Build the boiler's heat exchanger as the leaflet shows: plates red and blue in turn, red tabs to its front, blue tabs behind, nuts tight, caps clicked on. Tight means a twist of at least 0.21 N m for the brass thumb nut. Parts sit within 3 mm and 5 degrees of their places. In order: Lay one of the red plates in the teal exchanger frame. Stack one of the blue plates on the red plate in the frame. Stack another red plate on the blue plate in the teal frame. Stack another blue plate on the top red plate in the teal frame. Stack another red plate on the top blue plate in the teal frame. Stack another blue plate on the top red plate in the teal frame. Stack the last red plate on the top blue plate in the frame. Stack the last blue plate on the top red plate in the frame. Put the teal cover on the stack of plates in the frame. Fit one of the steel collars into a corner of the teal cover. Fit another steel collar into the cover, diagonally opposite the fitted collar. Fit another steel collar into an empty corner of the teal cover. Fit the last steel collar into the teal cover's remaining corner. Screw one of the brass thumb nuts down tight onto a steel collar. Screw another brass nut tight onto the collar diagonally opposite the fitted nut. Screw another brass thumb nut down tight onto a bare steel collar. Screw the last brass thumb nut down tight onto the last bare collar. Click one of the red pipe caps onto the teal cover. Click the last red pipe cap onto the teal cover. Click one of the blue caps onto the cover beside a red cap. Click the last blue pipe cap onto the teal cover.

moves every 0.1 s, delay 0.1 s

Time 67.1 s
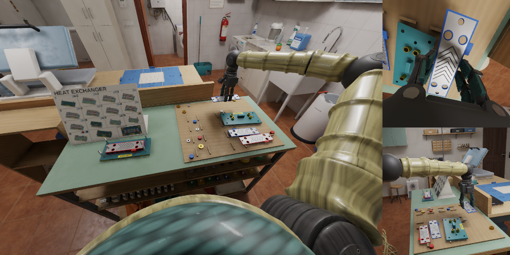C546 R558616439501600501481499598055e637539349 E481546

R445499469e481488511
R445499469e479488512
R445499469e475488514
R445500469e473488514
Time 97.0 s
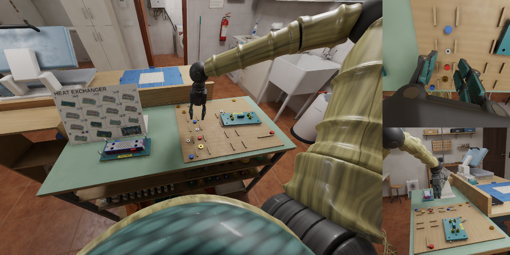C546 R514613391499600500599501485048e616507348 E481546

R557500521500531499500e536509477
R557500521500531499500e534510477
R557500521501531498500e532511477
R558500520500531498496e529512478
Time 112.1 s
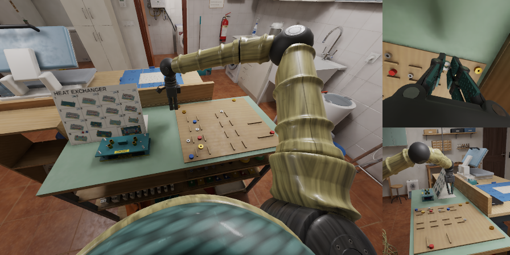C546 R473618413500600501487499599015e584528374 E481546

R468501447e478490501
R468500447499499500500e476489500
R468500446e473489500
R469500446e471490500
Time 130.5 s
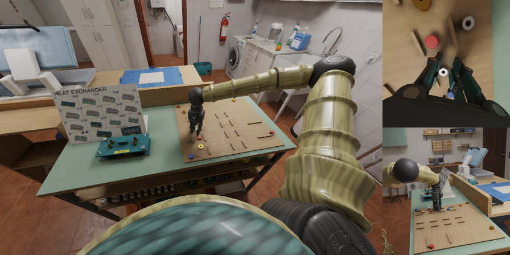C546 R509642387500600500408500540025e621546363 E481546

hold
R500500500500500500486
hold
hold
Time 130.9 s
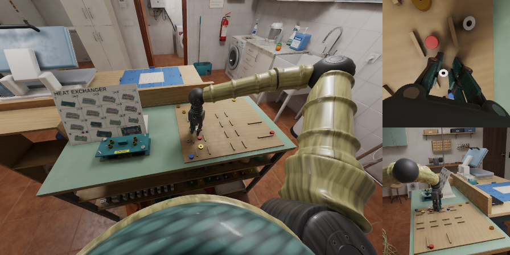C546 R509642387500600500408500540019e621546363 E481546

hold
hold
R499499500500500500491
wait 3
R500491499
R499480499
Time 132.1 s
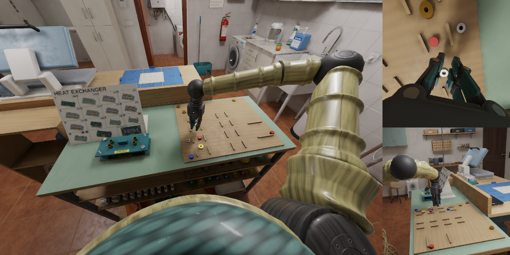C546 R507628386500600500408499540019e622541361 E481546

R448480478e454479518
R444490477500499500500e447484520
R443496476e445486519
R443499476e443489517
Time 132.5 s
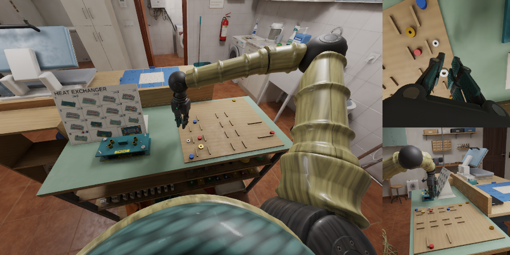C545 R487619377501600500408501539019e603531368 E481546

R443500476e442491514
R443500476e442494512
R443500475500499501500e440494509
R443501475e440494506
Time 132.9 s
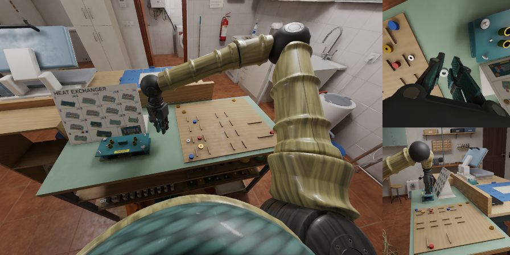C546 R462618367501600500408500539019e577527375 E481546

R443500476e440496503
R443500476e441499501
R443500476500499501500e440500498
R443501476e441501495
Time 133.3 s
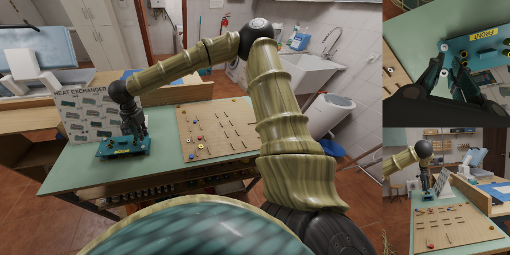C546 R437618356501600500408500538019e550525376 E481546

R443500476e441502492
R443500476e442504490
R443500476e443504487
R443501477500499501500e445506485
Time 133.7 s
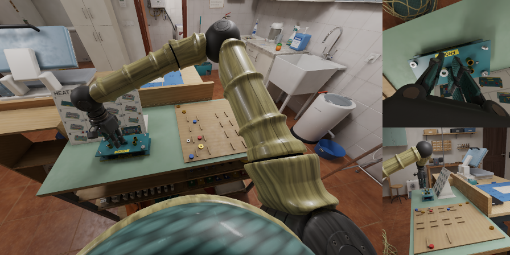C546 R412618345501600500407501538019e524525373 E481546

R447503478e449508484
R455507481e456509485
R470511488e470510490
R483513494
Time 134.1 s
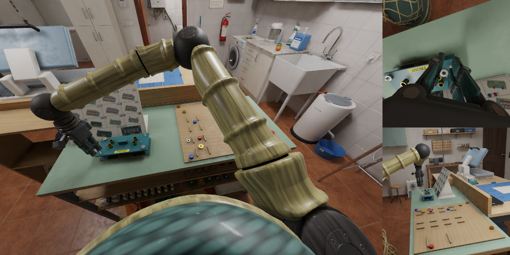C545 R389620335501600500407501537019e501528366 E481546

R494509498
hold
R500499501
hold
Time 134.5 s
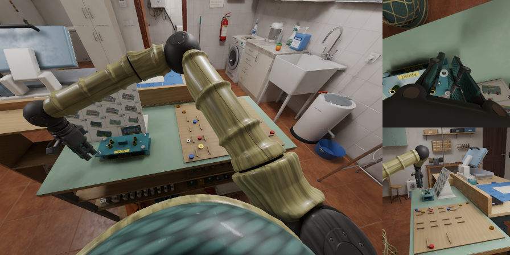C546 R385623333500600500407500537019e496531364 E481546

hold
hold
R501500500
hold
hold
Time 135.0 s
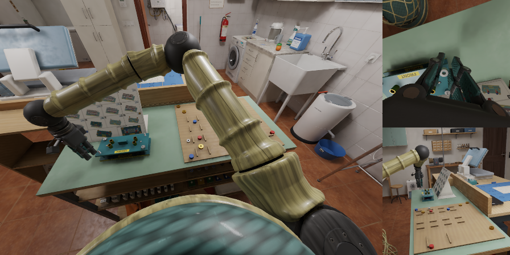C546 R385623333500600500407500537019e496530364 E481546

R500500500
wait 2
R504502505
R507504509
R506506509
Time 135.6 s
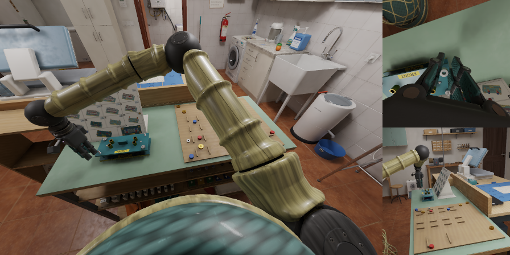C545 R386624334500600500407500537019e497530365 E481546

R503508505
R501510501
R500510500e499508503
R500510500
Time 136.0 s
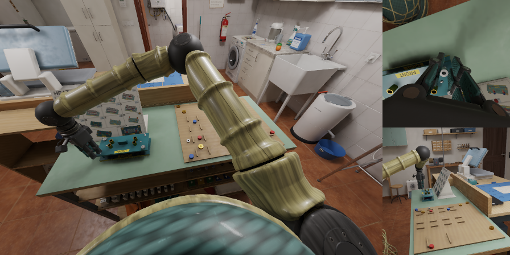C546 R387627337500600500407500537019e498532366 E481546

R501509500
R500505500
hold
hold
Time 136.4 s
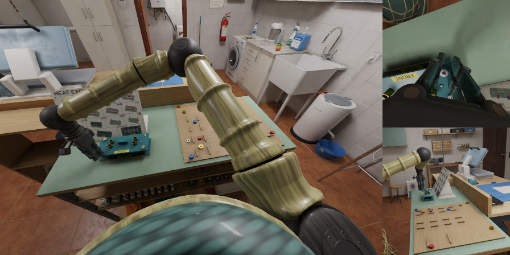C546 R387631337500600500407500537019e498535367 E481546

hold
R500501500500500500510
R500501500500500500506
hold
hold
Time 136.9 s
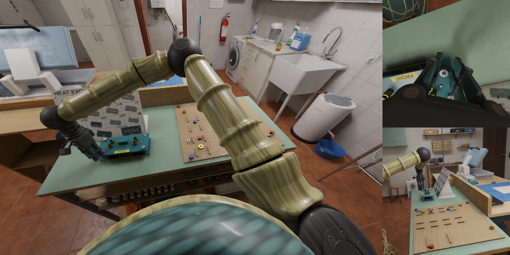C546 R387631337500600500407500537025e498535367 E481546

R500494499
R500486499
R506478501
R517473504500502500500e520484503
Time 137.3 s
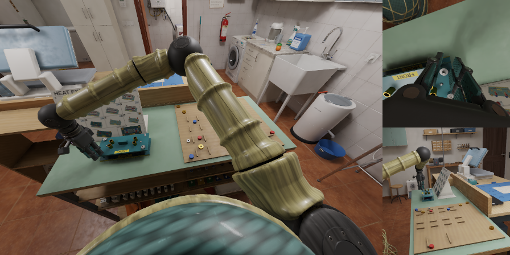C546 R387628337500600500407500537025e498533366 E481546

R532477509500505500500e534485509
R547489513500507500500e546487513
R557498516500508500503e553489514
R560500516499509499500e556490512
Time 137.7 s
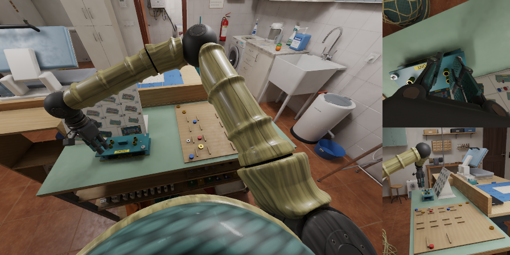C545 R400620340499600501410499543025e512526370 E481546

R560500516499509499500e556491509
R559500516500509499500e558493507
R559500516500509499500e558495505
R559501516500509499500e559497503
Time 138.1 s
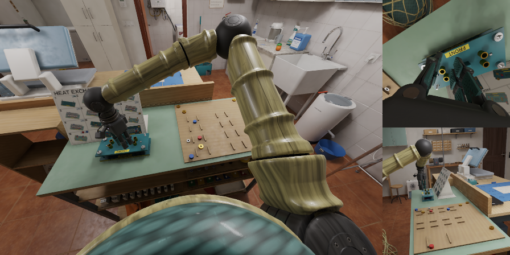C546 R426619348499600500416499555028e538522374 E481546

R559500516500509499503e561497500
R560500516499509499500e561498496
R559500516499509499505e562501494
R559500516500509499500e562502491
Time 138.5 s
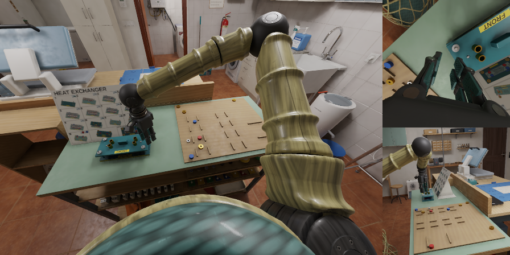C546 R452620355499600500424499565031e565521374 E481546

R559501516500509499500e562504488
R559501516500509499500e562505484
R556504515500508499500e558510484
R550509514500507499500e550514485
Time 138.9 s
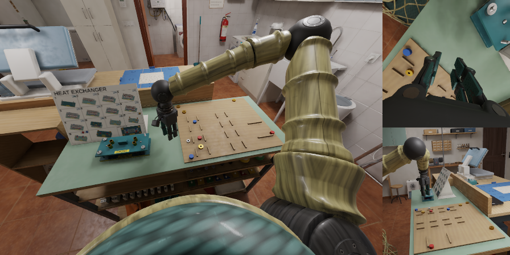C546 R478620362499600500434499575033e593523369 E481546

R536515511500506499500e534513490
R519518505e515511497
R507514502
R502507501
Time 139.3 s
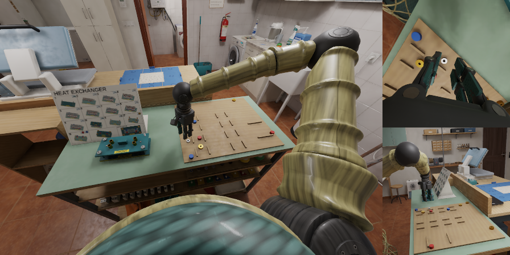C546 R494625366499600500440500580033e609529364 E481546

hold
R500500500500500500503
R499499500500500500503
hold
